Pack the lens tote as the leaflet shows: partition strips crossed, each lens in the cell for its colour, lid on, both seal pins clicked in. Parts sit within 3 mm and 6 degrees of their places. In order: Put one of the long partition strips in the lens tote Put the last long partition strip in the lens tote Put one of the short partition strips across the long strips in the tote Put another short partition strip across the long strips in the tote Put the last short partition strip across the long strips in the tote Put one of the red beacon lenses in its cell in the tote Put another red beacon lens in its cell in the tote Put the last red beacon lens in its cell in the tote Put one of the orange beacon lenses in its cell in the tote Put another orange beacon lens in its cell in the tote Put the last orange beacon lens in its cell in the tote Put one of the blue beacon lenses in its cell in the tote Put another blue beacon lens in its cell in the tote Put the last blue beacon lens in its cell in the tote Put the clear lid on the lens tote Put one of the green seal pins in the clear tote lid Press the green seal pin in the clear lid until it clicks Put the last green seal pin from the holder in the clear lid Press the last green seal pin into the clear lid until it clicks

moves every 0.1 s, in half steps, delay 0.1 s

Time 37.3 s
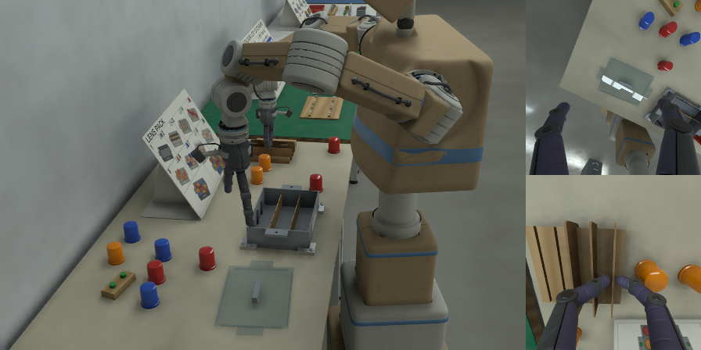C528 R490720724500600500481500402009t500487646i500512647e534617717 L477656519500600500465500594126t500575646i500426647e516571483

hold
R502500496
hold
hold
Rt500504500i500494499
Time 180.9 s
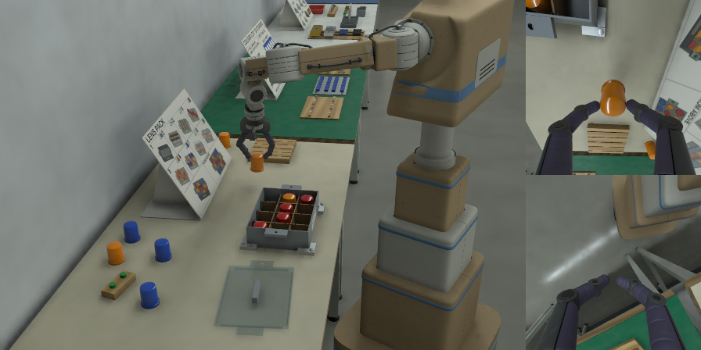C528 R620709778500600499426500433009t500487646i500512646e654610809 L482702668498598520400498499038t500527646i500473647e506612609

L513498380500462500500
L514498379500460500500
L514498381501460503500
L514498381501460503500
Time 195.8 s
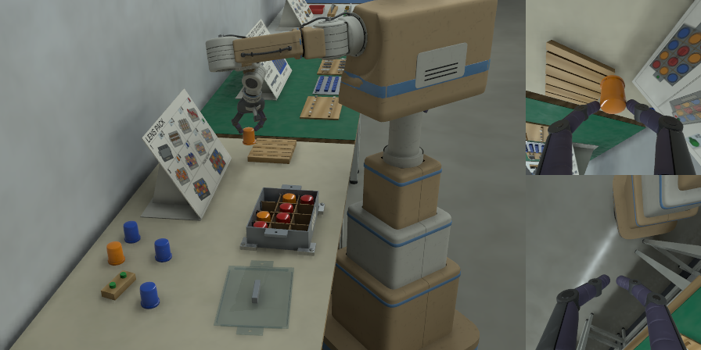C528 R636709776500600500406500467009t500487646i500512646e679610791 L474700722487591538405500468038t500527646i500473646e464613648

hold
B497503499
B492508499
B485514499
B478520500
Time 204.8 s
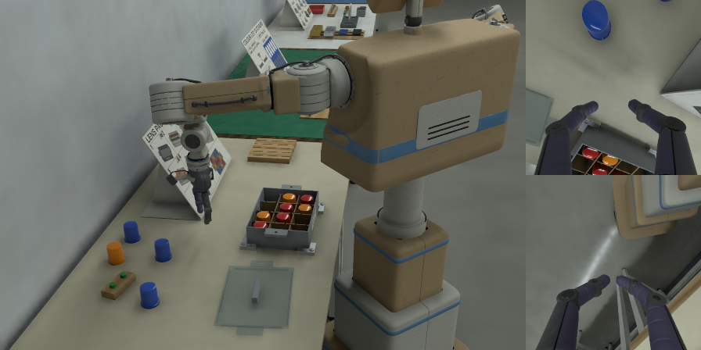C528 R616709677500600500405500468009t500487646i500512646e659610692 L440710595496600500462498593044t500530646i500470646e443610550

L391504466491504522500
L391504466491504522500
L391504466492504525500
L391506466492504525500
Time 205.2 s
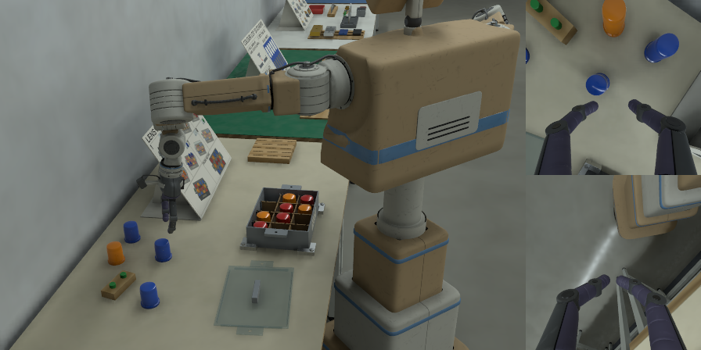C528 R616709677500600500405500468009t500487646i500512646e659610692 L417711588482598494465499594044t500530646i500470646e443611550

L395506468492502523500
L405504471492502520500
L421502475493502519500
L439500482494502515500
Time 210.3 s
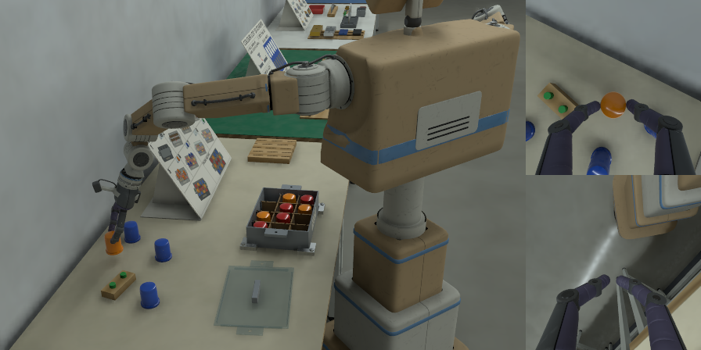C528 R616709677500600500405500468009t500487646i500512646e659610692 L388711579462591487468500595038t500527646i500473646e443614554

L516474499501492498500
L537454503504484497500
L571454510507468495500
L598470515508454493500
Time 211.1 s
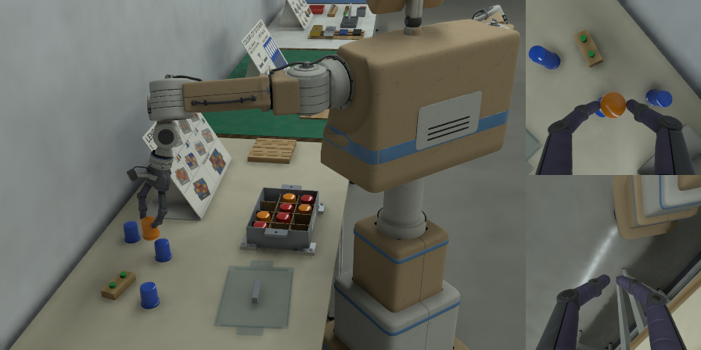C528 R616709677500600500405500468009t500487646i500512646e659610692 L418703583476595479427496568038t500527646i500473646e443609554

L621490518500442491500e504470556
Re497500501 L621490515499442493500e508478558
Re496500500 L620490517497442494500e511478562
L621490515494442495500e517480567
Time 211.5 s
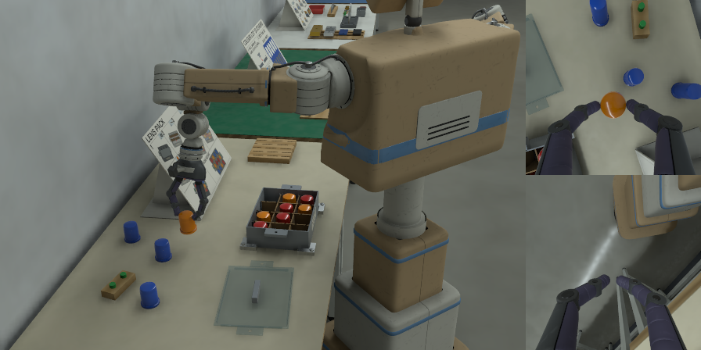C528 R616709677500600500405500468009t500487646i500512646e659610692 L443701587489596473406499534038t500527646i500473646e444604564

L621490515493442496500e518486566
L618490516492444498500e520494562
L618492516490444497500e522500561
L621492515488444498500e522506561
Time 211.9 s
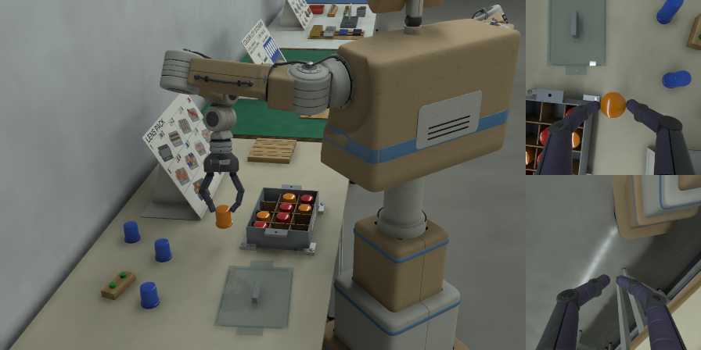C528 R616709677500600500405500468009t500487646i500512646e659610692 L467700591502594466400500495038t500527646i500473646e447601577

L616492515487444500500e523516555
L612492515487448500500e521520551
L599496513487454500500e524522544
L580500510488462498500e518522539
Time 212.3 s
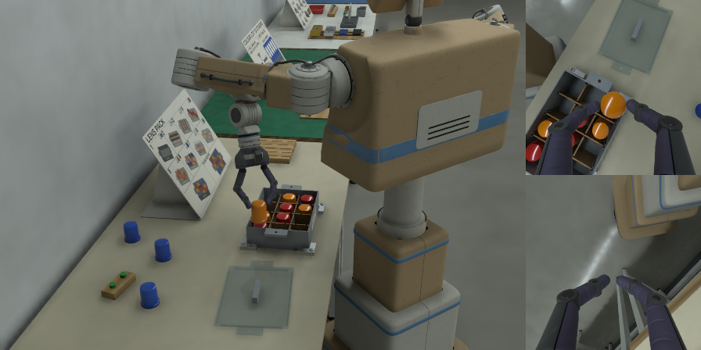C528 R616709677500600500405500468009t500487646i500512646e659610692 L489699594514591461408497460038t500527646i500473646e452605587

L557508507491474500500
L535514502494484499500
L519512499498492499500
L505506498
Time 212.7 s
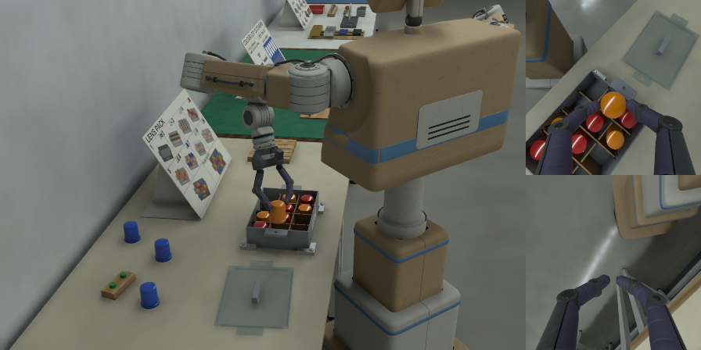C528 R616709677500600499405500468009t500487646i500512646e659610692 L498701595520589458414495448038t500527646i500473646e455609591

hold
hold
L502498496
hold
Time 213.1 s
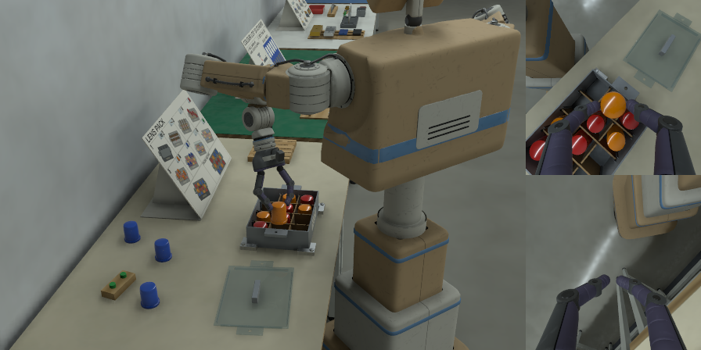C528 R616709677500600499405500468009t500487646i500512646e659610692 L498701595520589459415495448038t500527646i500473646e454609591

L501502498
L499526497503500499500
L499550497
L497564496503500499500
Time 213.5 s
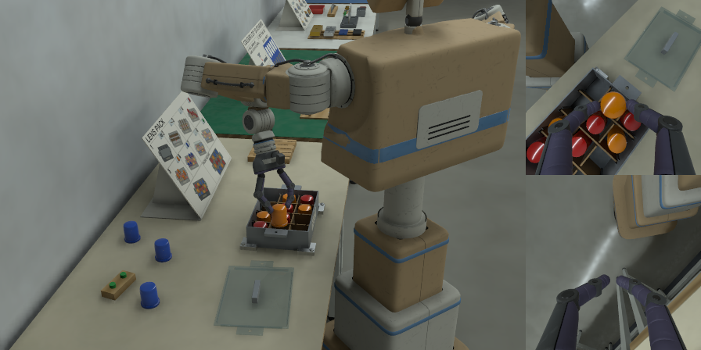C528 R616709677500600500405500468009t500487646i500512646e659610692 L498707595520589459415496448038t500527646i500473646e455612591

L497564496
L498550495
L500532496
L500516496
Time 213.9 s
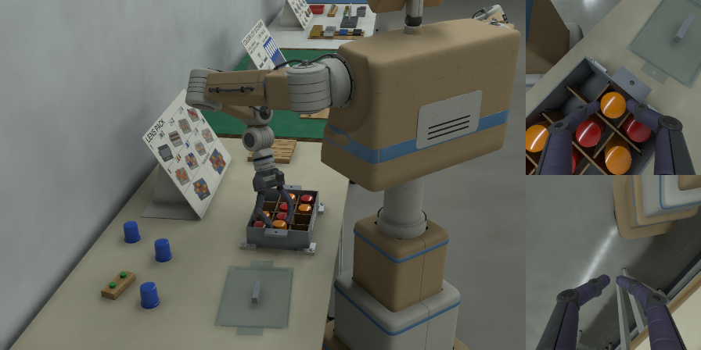C528 R616709677500600499405500468009t500487646i500512646e659610692 L497717595521589460415496448038t500527646i500473646e457620592

hold
L501500498
hold
hold
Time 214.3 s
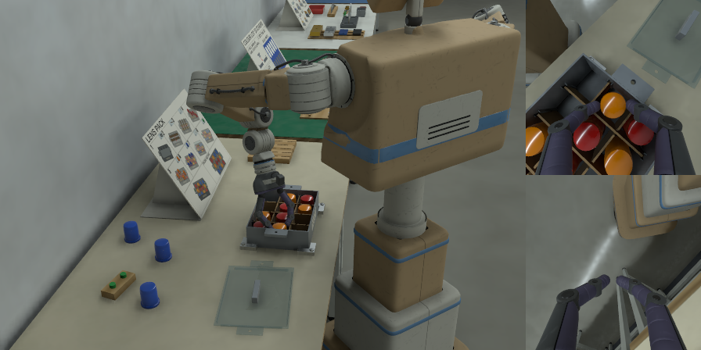C528 R616709677500600499405500468009t500487646i500512646e659610692 L498718595520589460415496448037t500527646i500473646e457620592

Lt500499500i500501500
Lt500499500i500499500
Lt500502500i500498500
Lt500503500i500497500
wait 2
Li500497501
Lt500503501i500496501
Lt500504501
Li500495501
L497484496t500505501i500494501
L493456496502500501500
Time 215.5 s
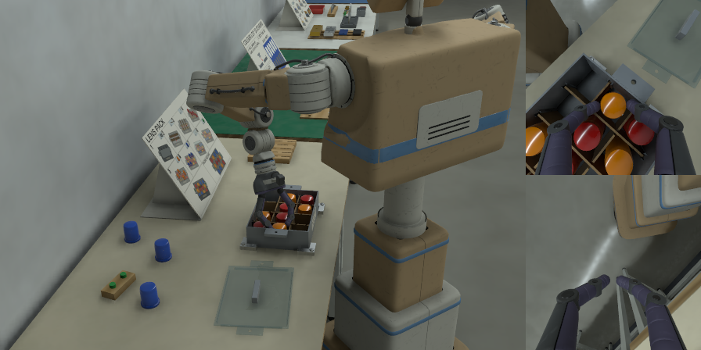C528 R616709677500600499405500468009t500487646i500512646e659610692 L497717595520589460415496448041t500528646i500471646e457620592

L469446491507500504500t500504500i500498500
L431460482516500508500i500502500e460452443
L402480476520498513500t500500499e455458422
L388496473524498515500t500498500e458470408
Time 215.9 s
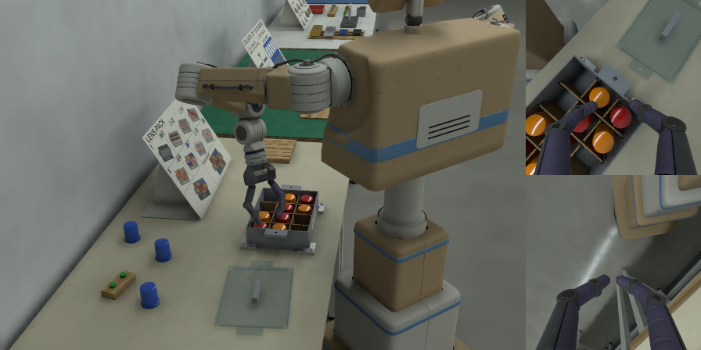C528 R616709677500600499405499468009t500487646i500512646e659610692 L485710593516594469415497447046t500532646i500470647e449611581

L383504473524498515500e464484396
L382504475524500515500e472498389
L385504474524500515500
L383504473526498516500
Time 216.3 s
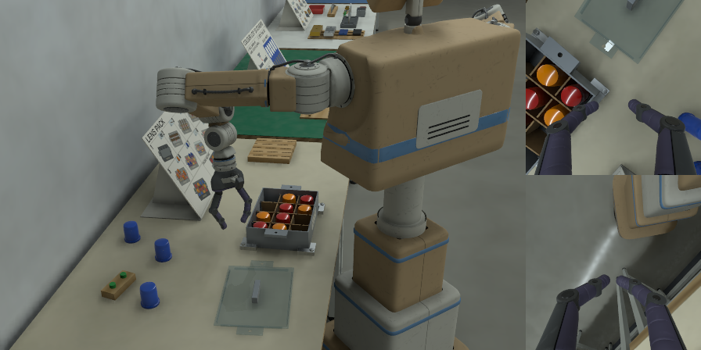C528 R616709677500600499405500468009t500487646i500512646e659610692 L461711588507599485416498446043t500530646i500470647e443609558

L383504473527498517500
L385506474526498516500
L389506476526500516500
L397504478523500516500
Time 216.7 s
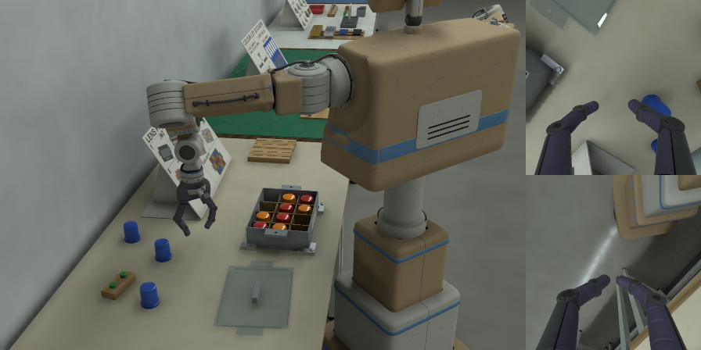C528 R616709676500600500405500468009t500487646i500512646e659610692 L438713584497600503416500445043t500530646i500470647e444609539

L409502480519498515500
L429502485517498511500
L449500489514500507500
L468498492509500505500
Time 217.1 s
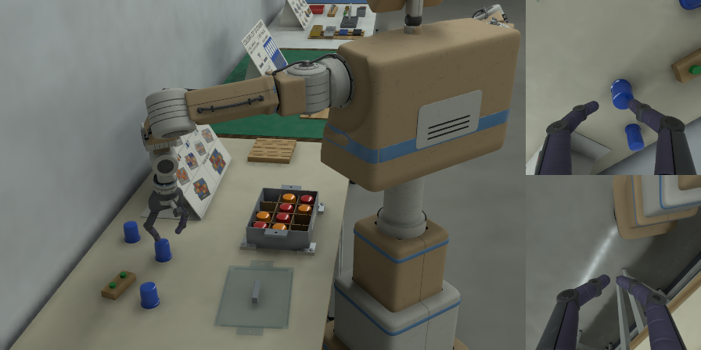C528 R616709677500600500405500468009t500487646i500512646e659610692 L421714581490598515417500444043t500530646i500470647e445610531

L482498495504500505500
L494498499
hold
hold
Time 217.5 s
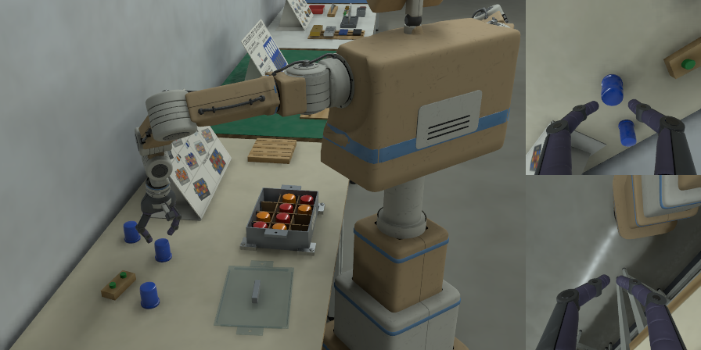C528 R616709677500600500405500468009t500487646i500512646e659610692 L419714580488598517417500444043t500530646i500470647e446610530

hold
L503514499t500502500i500497500
L503530499502498501500
L503528499t500502500i500498500
L503514499
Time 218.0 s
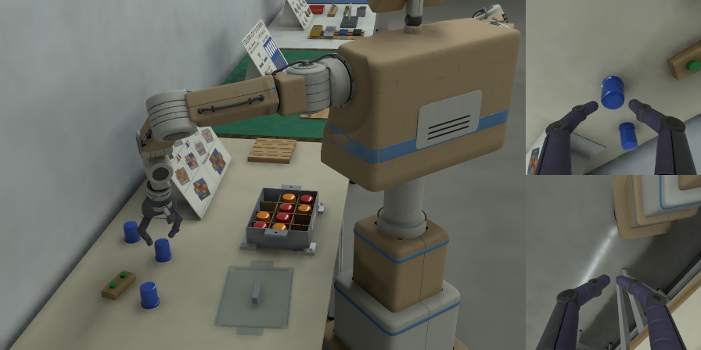C528 R616709677500600500405500468009t500487646i500512646e659610692 L419718580488598517417500444047t500532646i500468647e445612532

L503504499
L503498499500500500500
hold
hold
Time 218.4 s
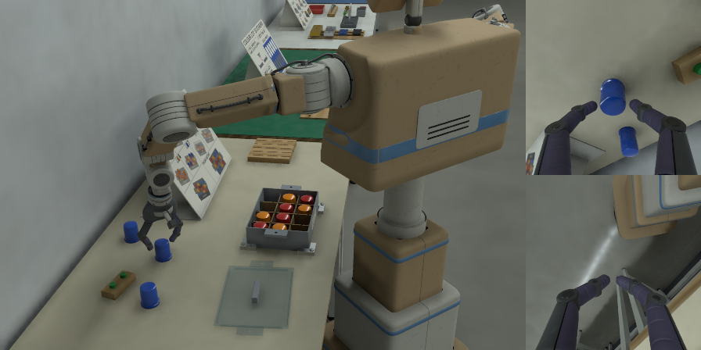C528 R616709677500600500405500468009t500487646i500512646e659610692 L419720580488598517417500444047t500532646i500468647e445612532

Lt500495500i500505500
hold
Lt500495500i500505500
Lt500494500i500505500
Lt500497500i500501500
Lt500498499i500503499
hold
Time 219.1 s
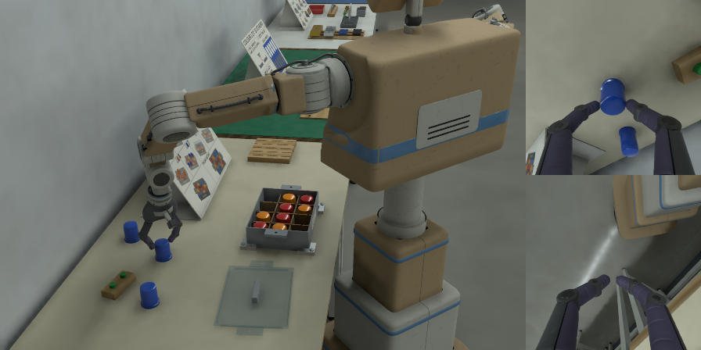C528 R616709677500600500405500468009t500487646i500512646e659610692 L419720580488598517417500444038t500527646i500473646e445612532

Lt500499499
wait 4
L503494499
L503484499
L503472499
L503462499
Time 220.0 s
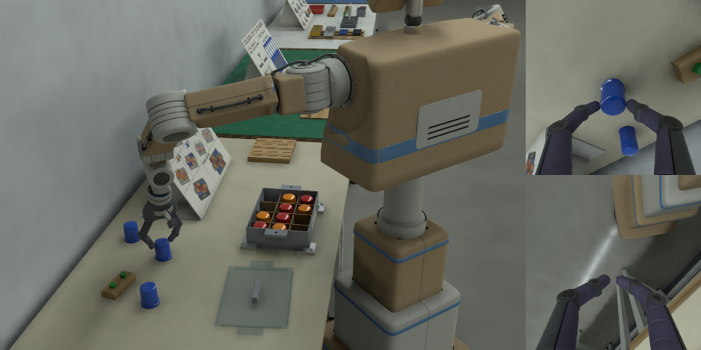C528 R616709677500600500405500468009t500487646i500512646e659610692 L419718580488598517417500444038t500527646i500473646e445611531

L503458499
L503468499
L502480501
hold
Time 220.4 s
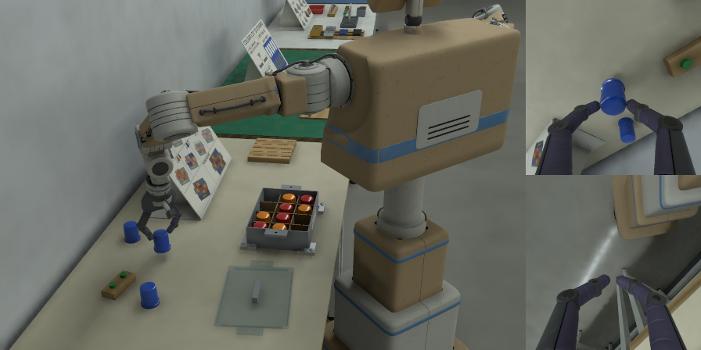C528 R616709676500600500405500468009t500487646i500512646e659610692 L419711580488598518417500444038t500527646i500473646e446610528

hold
hold
L527492514
L554486530
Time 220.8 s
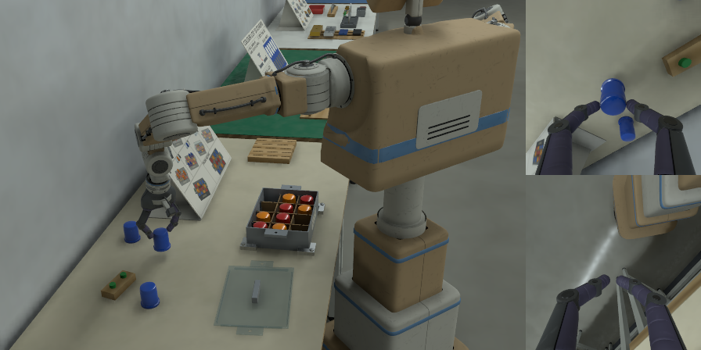C528 R616709676500600500405500468009t500487646i500512646e659610692 L420711581488598517417500444038t500527646i500473646e446610528

L582482547501498503500
L595480556502498505500
L604478561
L604478561501498503500
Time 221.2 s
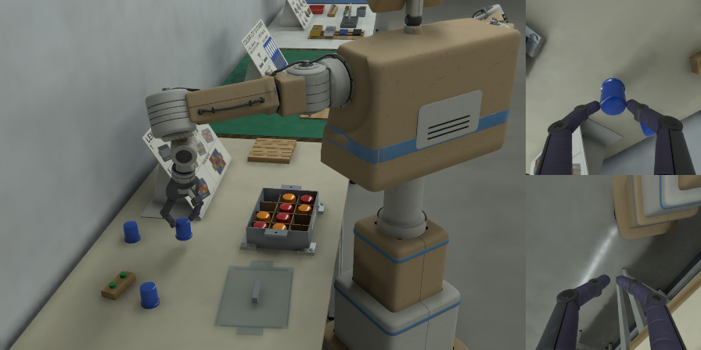C528 R616709677500600500405500468009t500487646i500512646e659610692 L438707592485597518418498443038t500527646i500473646e445610534

L604480561501498503500e484496591
L602480560501498503500e490496610
L602478560501498503500e497492627
L604478561501498503500
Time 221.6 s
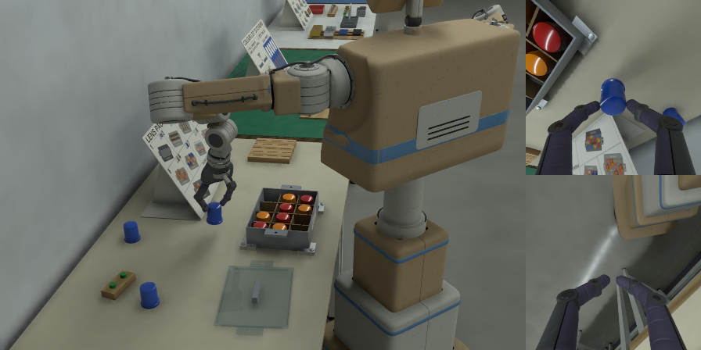C528 R616709677500600500405500468009t500487646i500512646e659610692 L459704605483597518419497442038t500527646i500473646e443609554

L604478561501498503500
L602480560501498503500e546482659
L596482554e562468649
L585486549501498503500e575462634
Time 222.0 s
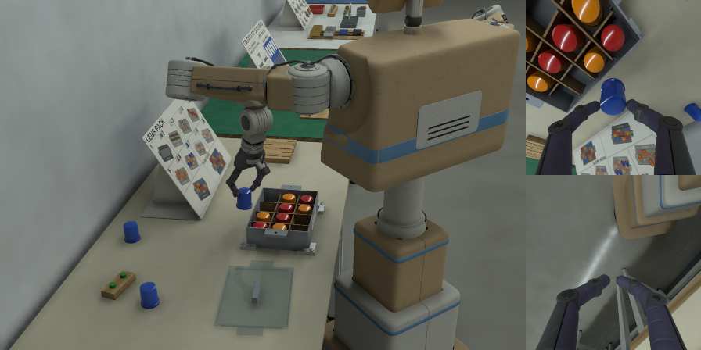C528 R616709677500600500405500468009t500487646i500512646e659610692 L479700617481596519419495441038t500527646i500473646e451606586

L568494538e567476600
L551502527499498502500
L533506515
L514508507
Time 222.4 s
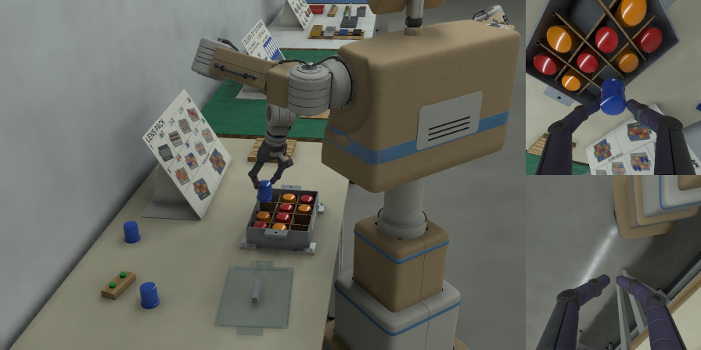C528 R616709677500600500405499468009t500487646i500512646e659610692 L490700624479596518420494440038t500527646i500473646e463603602

L503506499
hold
hold
hold
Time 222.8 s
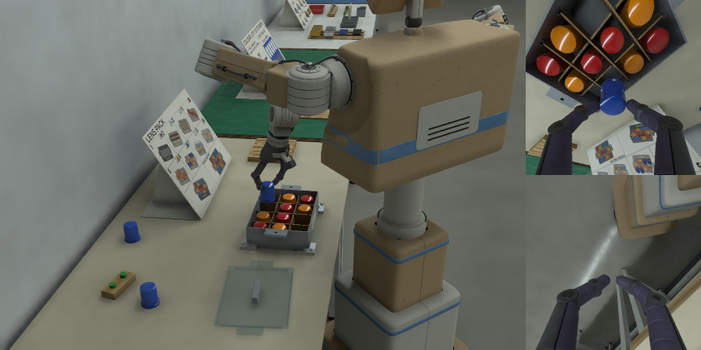C528 R616709677500600499405500468009t500487646i500512646e659610692 L491701624479596518420494440038t500527646i500473646e463604602

hold
L499498497
L497500496
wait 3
L500522496504500500500
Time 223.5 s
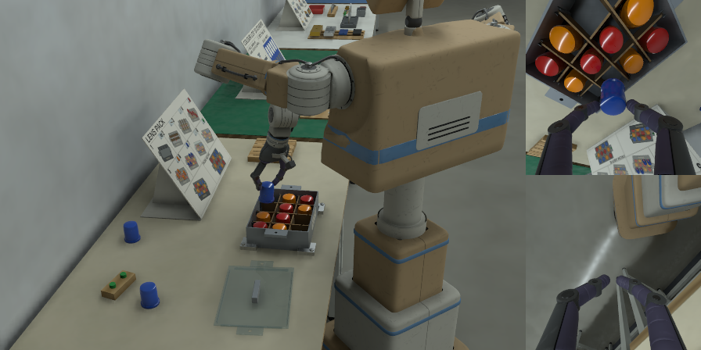C528 R616709677500600499405500468009t500487646i500512646e659610692 L490702624479596518420494440038t500527646i500473646e463604602

L501548494507500499500
L499564493
L498564495
L497548496502500501500
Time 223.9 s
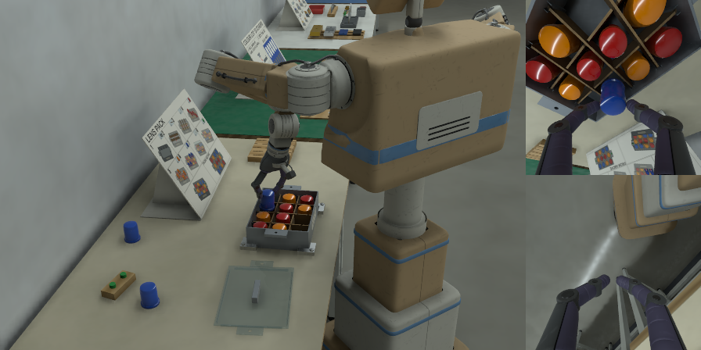C528 R616709677500600499405500468009t500487646i500512646e659610692 L490712623479596521420496440038t500527646i500473646e462614600

L498532495
L500514496
L499504497
hold
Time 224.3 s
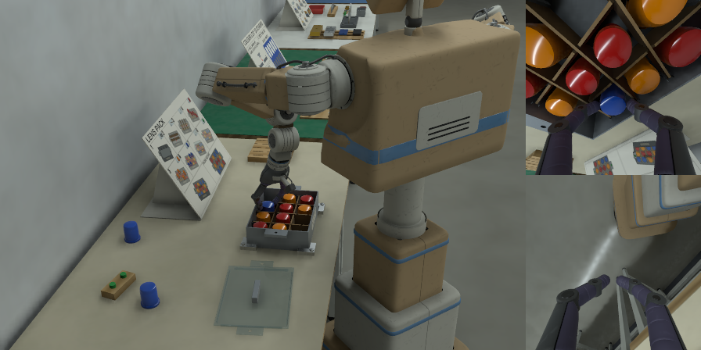C528 R616709677500600499405500468009t500487646i500512646e659610692 L490718623479595521420496440038t500527646i500473646e462618600

hold
L501498498
Lt500499500i500501500
hold
Lt500501500i500499500
